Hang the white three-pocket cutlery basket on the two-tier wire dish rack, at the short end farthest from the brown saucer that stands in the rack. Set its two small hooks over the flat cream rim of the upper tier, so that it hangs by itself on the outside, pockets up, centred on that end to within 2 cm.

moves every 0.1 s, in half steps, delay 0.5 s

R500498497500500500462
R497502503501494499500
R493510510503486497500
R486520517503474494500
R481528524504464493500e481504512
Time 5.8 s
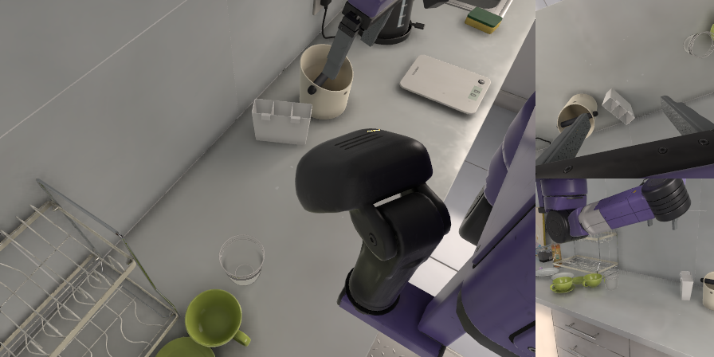C555 R534619395481598511437496423110e626583386

R475536532506452492500e479498512
R471544539507442490500
R468550542509438489500
R468552542507436490500
R468552542506434489500
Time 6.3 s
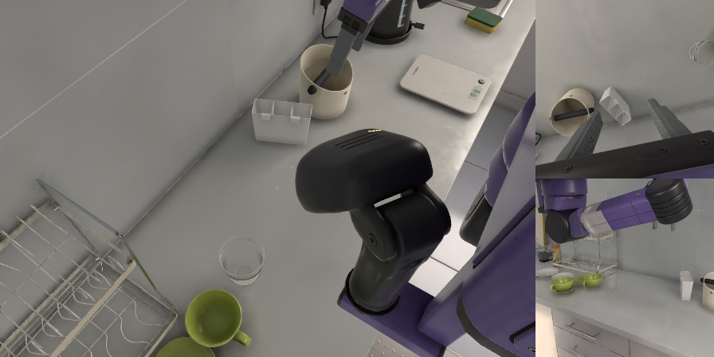C555 R531622398482598509449499414072e623586388

R468552542506434489500
R469554540506436492500
R471556539504436493500
R472556538503434492500
R472556538503434492500
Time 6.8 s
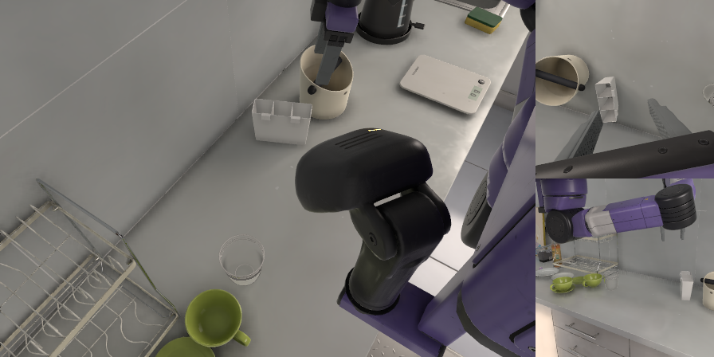C555 R523636410487599506504507400072e614592394

R474556536503436492500
R474560533502436493500
R477560531500436494500
R480558528500438494500
R483552522500448497500
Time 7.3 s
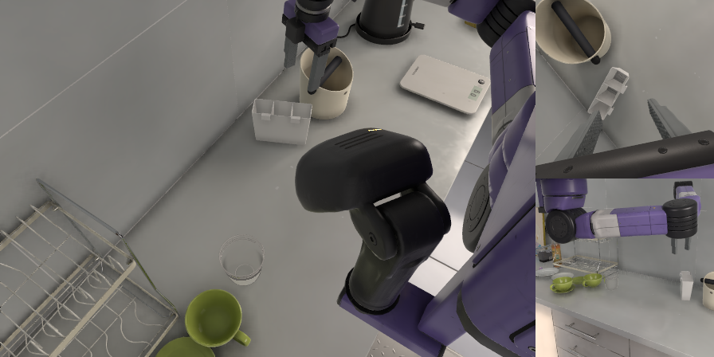C555 R515652421493600503562506422072e602601400

R487546515500462497500
R491534511500478497500
R494522508
R497510503501498501500
hold
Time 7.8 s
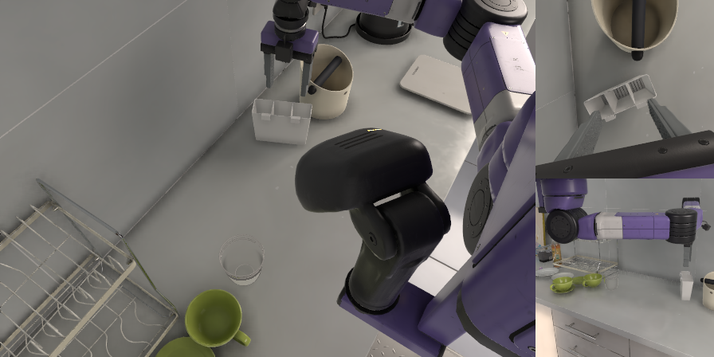C555 R508669430499600500596501471072e590608403

R500498497
R500498497
hold
hold
hold
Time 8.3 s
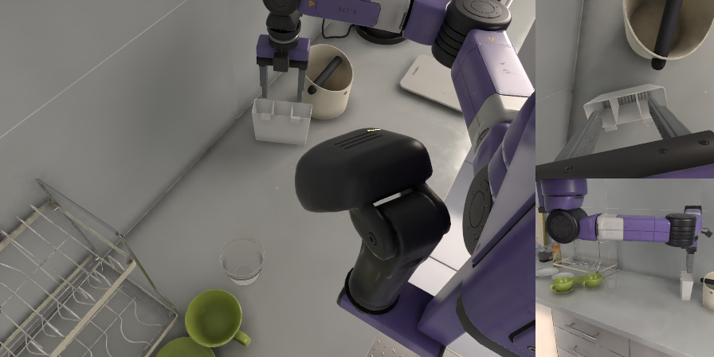C555 R506677433500600500599500485072e586612403

R500494497
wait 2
R500500497
R500510494
R502524493
R502538493
R500544494
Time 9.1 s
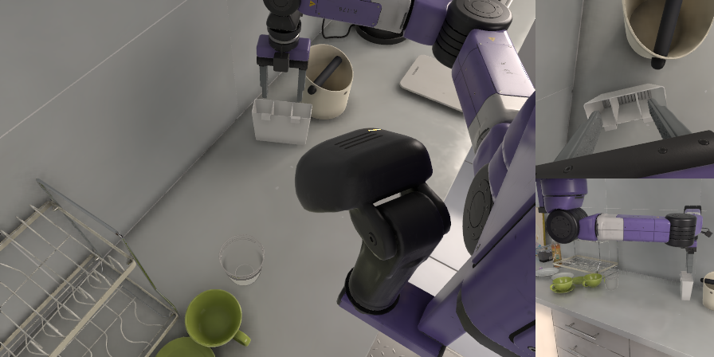C555 R506677432500600500599500485072e586612403

R499538496e500528497
R500530497e500524497
R499518499e499514499
R500508497
R501502499
